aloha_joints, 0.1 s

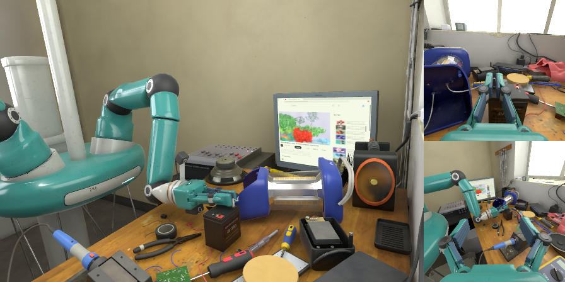R joints 51 26 106 58 92 37, 420 -331 1024, 42 90 -7, 90 -43 -6, 96. L joints -16 82 97 11 -94 159, 654 -7 842, 99 -5 11, -5 -100 -1, 6. Torso joints 519. Camera 954 -471 1101, -56 80 -23, 83 56 -9
[-0.280, 1.432, 1.692, 0.190, -1.643, 2.781, 0.06, 0.890, 0.455, 1.850, 1.011, 1.598, 0.649, 1.00, 0.519]

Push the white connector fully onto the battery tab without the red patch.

[-0.279, 1.434, 1.688, 0.187, -1.648, 2.784, 0.21, 0.890, 0.456, 1.850, 1.011, 1.598, 0.648, 1.00, 0.519]
